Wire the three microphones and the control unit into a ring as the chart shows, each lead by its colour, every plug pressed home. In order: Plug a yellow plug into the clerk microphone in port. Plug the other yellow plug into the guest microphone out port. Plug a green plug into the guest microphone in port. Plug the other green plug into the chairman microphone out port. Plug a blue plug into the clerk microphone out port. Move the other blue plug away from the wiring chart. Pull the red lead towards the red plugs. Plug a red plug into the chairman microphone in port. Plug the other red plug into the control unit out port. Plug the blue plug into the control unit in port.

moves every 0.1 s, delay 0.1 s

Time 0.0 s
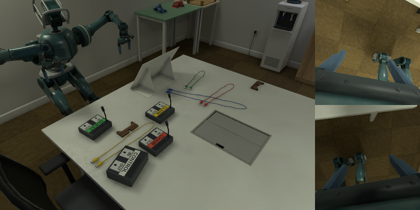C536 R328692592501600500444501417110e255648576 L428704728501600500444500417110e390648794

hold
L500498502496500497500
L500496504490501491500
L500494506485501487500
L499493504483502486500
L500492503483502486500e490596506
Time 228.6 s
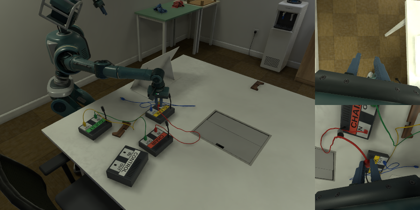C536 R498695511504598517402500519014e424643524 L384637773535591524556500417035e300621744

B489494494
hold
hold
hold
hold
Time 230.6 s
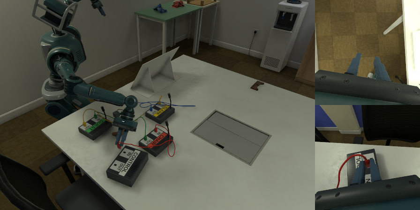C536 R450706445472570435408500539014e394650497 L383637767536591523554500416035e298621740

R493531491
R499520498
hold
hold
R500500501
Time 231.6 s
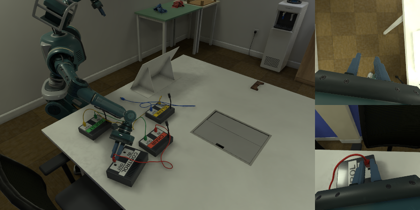C536 R445719439468562428409500541014e398654499 L383637767536591523554500416035e298621740

R500510500
R500505500
hold
hold
R499506500
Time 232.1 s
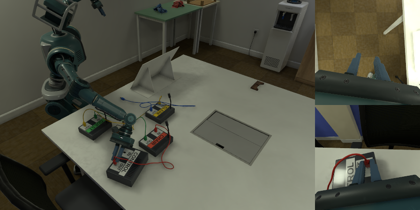C536 R446723439469561427408500540014e399656500 L383637768536591523554500416035e298621740

R499510500
R499512500
R499513499
R499512499
hold
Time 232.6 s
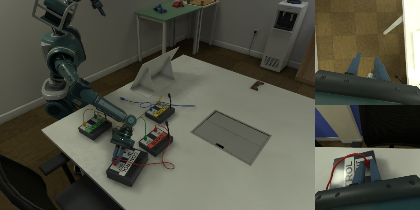C536 R446726439469560426408501540014e400657501 L383638768536591522554500416035e298621740

hold
R499504500
R499500500
R499499500
hold
R499499500501500500500
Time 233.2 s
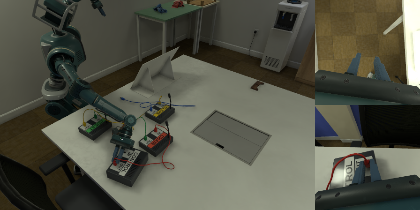C536 R445726439469561427408500539014e400657500 L383637767536591523554500416035e298622740

hold
hold
hold
R500499500500500501510
R500499500500500501504
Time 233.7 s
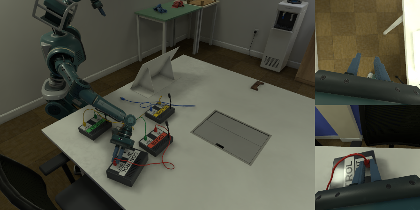C536 R445726439469562428408500539014e399656500 L383637767536591523554500416035e298621740

hold
hold
R500501500500500500514
hold
R500501500
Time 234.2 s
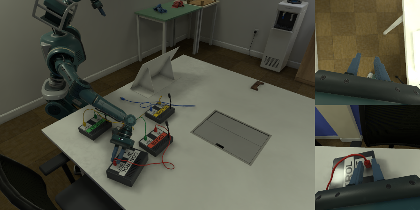C536 R445726439469562428408500539027e400656500 L383637767536591523554500416035e298621740

hold
hold
hold
R504490511
R508480521500500500503
R510468522
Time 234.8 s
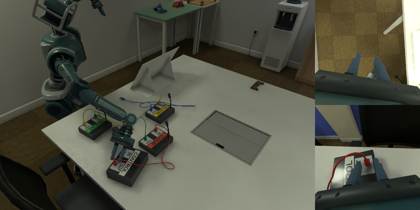C536 R447723442469562428408500539033e399656500 L383637767536591523554500416035e298621740

R507462519501500500500
R505460525505496498500
R504464536511491496500
R503473550517486495500
R503482560521483495500
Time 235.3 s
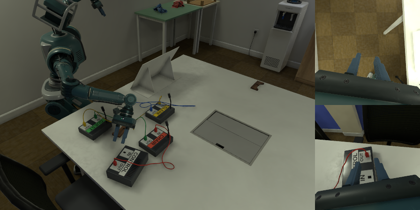C536 R450705457478570432405500531035e390651495 L383637767536591523554500416035e298621740

R503487566523482495500
R503488568525481497500
R502489569525481499500
R502490569525481500500
R501493570525481502500
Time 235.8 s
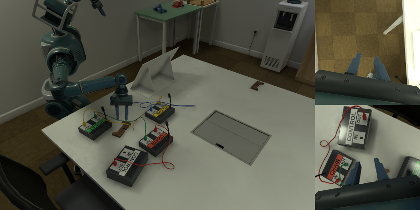C536 R452698491501593464400500499035e379652491 L383637767536591523554500416035e298621740

R499496571526481504500
R498501572526481506500
R498506572525481507500
R497511571524481508500
R496516569523482510500e524491511
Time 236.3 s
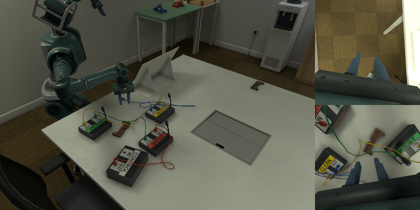C536 R451698528497600506406500465035e383650492 L383637767536591523554500416035e298621740

R495520567522483511500e529491514
R495523565521484512500e534493518
R495526563520484513500
R495526562520484514500
R494526562519484515500
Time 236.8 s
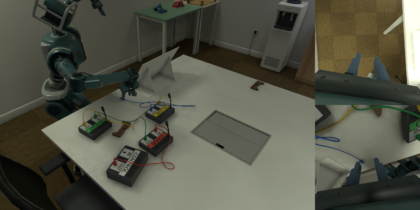C536 R448709561470588537421499438035e399647500 L383637767536591523554500416035e298622740

R494526561517484515500
R494526560515485516500
R495528555514486516500e539526552
R496534539510490511500
R498537521506495506500
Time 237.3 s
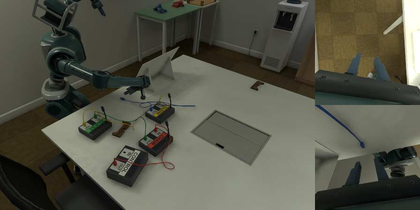C536 R445723591437563545441499419035e422657523 L383637767536591523554500416035e298621740

R499526508502498502500
hold
hold
hold
hold
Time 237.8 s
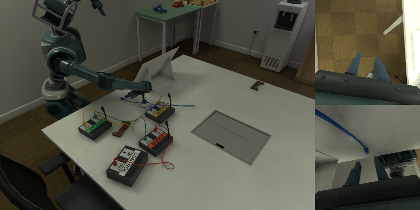C536 R445731594434560545444500417035e426664531 L383637767536591523554500416035e298621740

hold
hold
hold
R500500499
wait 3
R490509508500499500500
R481518514500498500496
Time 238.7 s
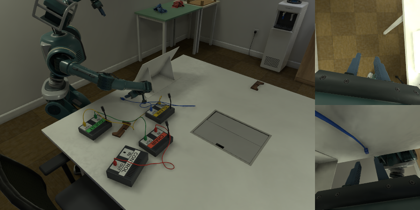C536 R445731594434560545444500417035e426664531 L383637767536591523554500416035e298621740

R478522516
R481519513500499500491
R485515510500499500500
R489512507
R495507504
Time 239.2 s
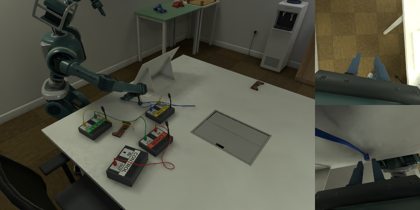C536 R435741601433560543446500416023e426668532 L383637767536591523554500416035e298621740

hold
R500500500
R500500500500500500491
hold
hold
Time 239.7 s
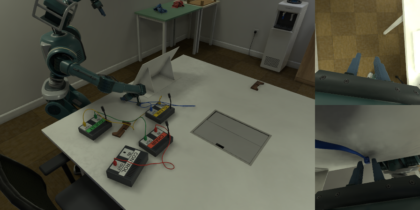C536 R434742602433560543446500416020e426669532 L383637767536591523554500416035e298621740

hold
hold
R500502500
R500504500
R500506500
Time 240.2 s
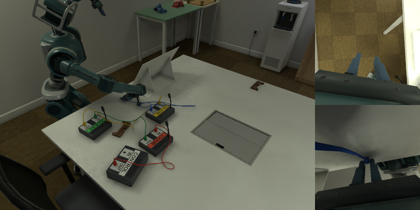C536 R434743602433560543446500416014e426669533 L383637767536591523554500416035e298621740

R500506500
R500505500
hold
hold
R500503500500500499493
R500502500
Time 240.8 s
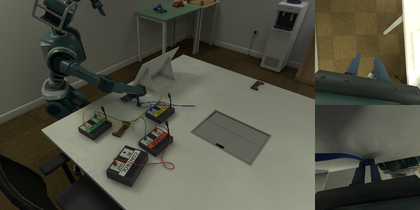C536 R434744602432560543446500416014e426671533 L383637767536591523554500416035e298621740

hold
hold
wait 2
R500484500e501487495
R501466499499500499500
R506452493497500496500
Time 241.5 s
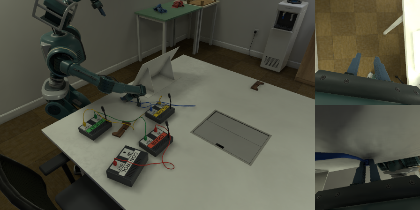C536 R434740602433560543446501416012e426666531 L383637767536591523554500416035e298622740

R511449486494500492500
R516447480492500488500
R520447477491500486500e490460483
R525450472490500485500
R529455468489500483500
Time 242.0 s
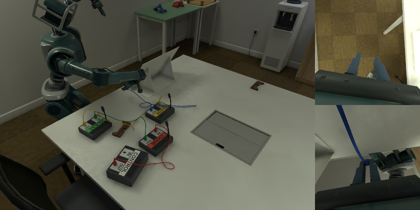C536 R441715594444575536446500416012e422651522 L383637767536591523554500416035e298622740

R533461463488499481500
R536466459487499480500
R540472455486500480500
R542476453486501479500e490483493
R543479452486500479500e490485493
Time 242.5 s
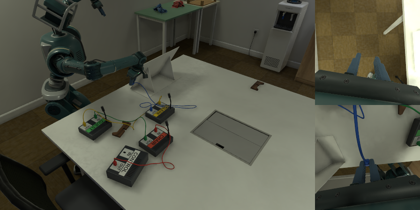C536 R459695574473595517446500416012e416638516 L383637767536591523554500416035e298622740

R543478451486500478500e490487493
R544478451486500478500
R541479454487500480500
R526487471491500487500
R511496489
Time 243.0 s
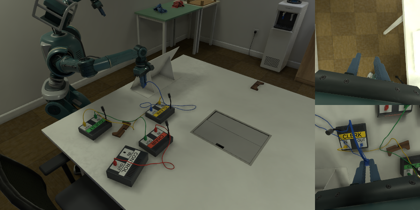C536 R480683549510599494446500416012e411632513 L383637767536591523554500416035e298622740

R502501499
hold
hold
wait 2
R500501500
hold
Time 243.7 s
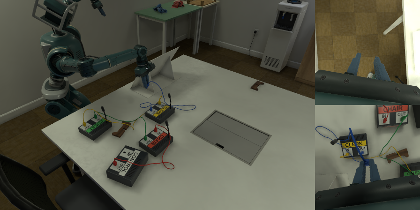C536 R483682547515598490446500416012e411632513 L383637767536591523554500416035e298621740

hold
hold
B496499498
B484497491
B468494482
B457491476
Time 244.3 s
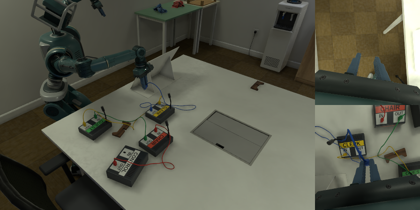C536 R479683543514599490445499417012e408632511 L383638765536591522553500415035e297621739

B454490474
B461491478
B475495486
B488497493
R502501502 B487494491
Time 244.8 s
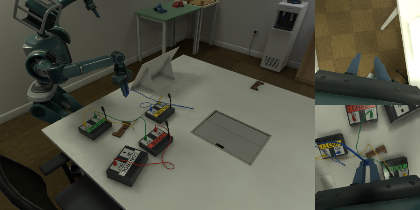C536 R454682524514598489439500421012e380632497 L374637753538591520546500411035e288621733

B474488483
B461483475
B457482473
B464484477
B479491487
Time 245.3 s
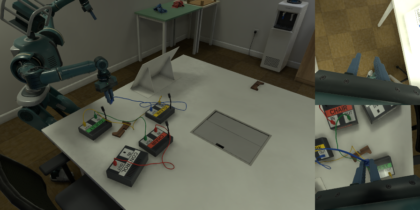C536 R433682505513598488433500426012e359632485 L370637739539591517540500408035e283621727

hold
hold
hold
hold
hold
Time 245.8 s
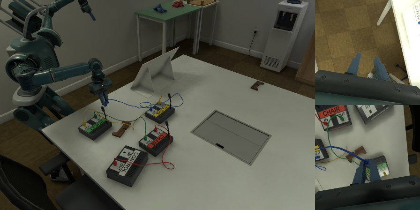C536 R429682502513598488432500427012e352632481 L369637737539591516539500408035e281622725

hold
hold
hold
hold
hold
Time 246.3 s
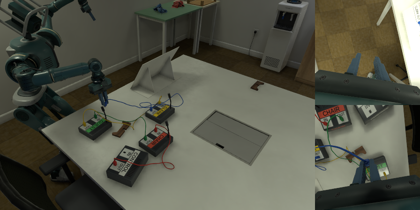C536 R429683502513598488432500427012e352632481 L369637737539591516539500408035e281622725

R513514479496495495500
R525528458492491490500
R531537446490489487500
R531535446490488486500
R531534447491488485500
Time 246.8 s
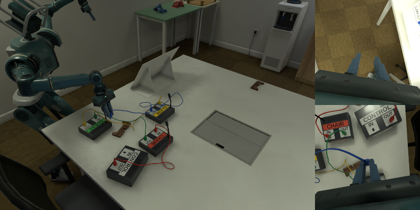C536 R438694486527594480442500419012e350637479 L369637737539591516539500408035e281622725

R531534448491488485500
R531535451492489485500e500518498
R527536456493490486500e505517501
R518536470495493490500
R508535486
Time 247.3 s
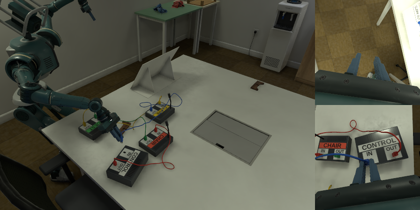C536 R453712461553582476459500409012e351647477 L369637737539591516539500408035e280621725

R503522496499499498500
R501508499
hold
hold
hold
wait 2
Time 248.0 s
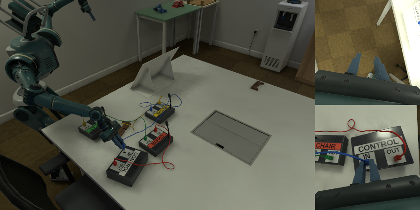C536 R454719459555580476460500408012e352651478 L369637737539591516539500408035e281621725

R500499500
hold
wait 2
R501506501
R501511502
R501513502
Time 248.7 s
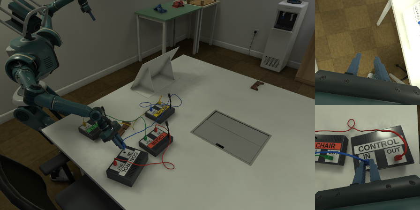C536 R454721460555580476460500408012e353651478 L369637737539591516539500408035e281621725

R501511501
R501509500
R501507500
R500504500
hold
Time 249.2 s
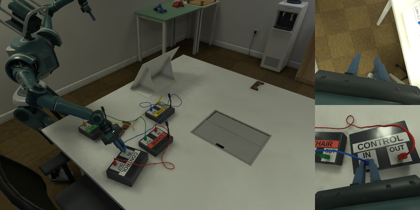C536 R455725460555580476460500408012e354653480 L369637737539591516539500408035e281621725

hold
R500506500
R500510500
R500513500
R500513500
hold
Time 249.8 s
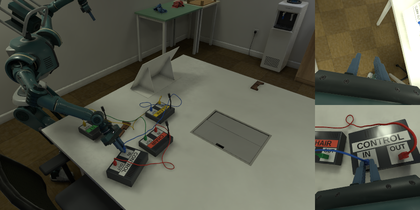C536 R454727460556579476460500408012e355654480 L369637737539591516539500408035e281621725

R500512499
hold
hold
R500503500
R500499500
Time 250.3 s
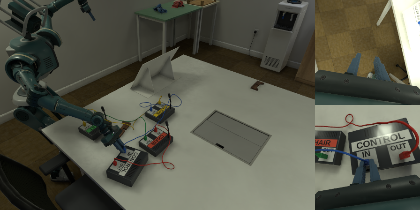C536 R455728460556579476460500408012e355655480 L369637737539591516539500408035e281622725

hold
hold
R499498500500501500500
hold
hold
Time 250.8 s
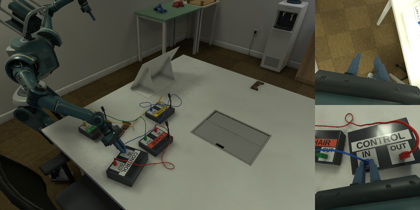C536 R455728460555580476460500408012e355654480 L369637737539591516539500408035e281622725

R499499500500500500510
R500499500500500500506
hold
hold
R500501500500500500514
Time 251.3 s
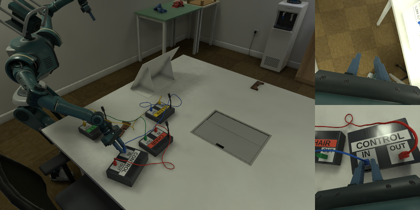C536 R454728460555580476460500408018e355654480 L369637737539591516539500408035e281621725

hold
hold
R500501500
hold
hold
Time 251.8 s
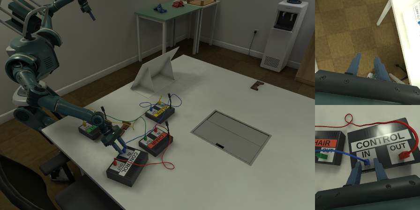C536 R454728460555580476460500408032e355654480 L369637737539591516539500408035e281621725

hold
R491488504
R484474507500500500503
R482461506
R487456505
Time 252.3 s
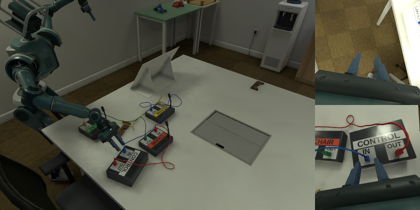C536 R450719462555580475460500408035e348650475 L369637737539591516539500408035e281621725

R492449504e484483492
R496443502
R498437501
R499440500
R500461501
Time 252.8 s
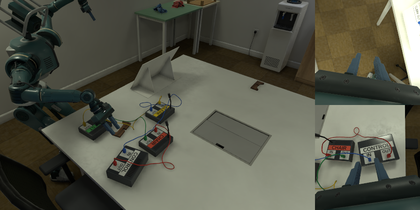C536 R447692463555579475460500409035e342644473 L369637737539591516539500408035e281621725

R500486500
hold
hold
R500500500500499500500
hold
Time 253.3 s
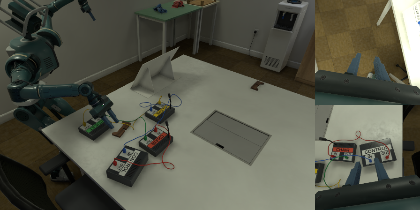C536 R447685463555580475459500409035e342642473 L369637737539591516539500408035e281621725

hold
hold
hold
hold
hold
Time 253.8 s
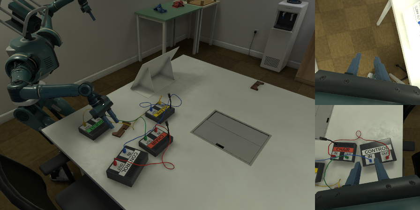C536 R447685463555580476460500408035e342642473 L369637737539591516539500408035e281621725

hold
hold
hold
hold
hold
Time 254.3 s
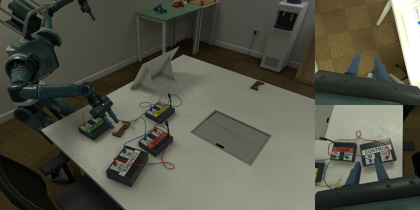C536 R447685463555580476460500408035e342642473 L369637737539591516539500408035e281621725

done
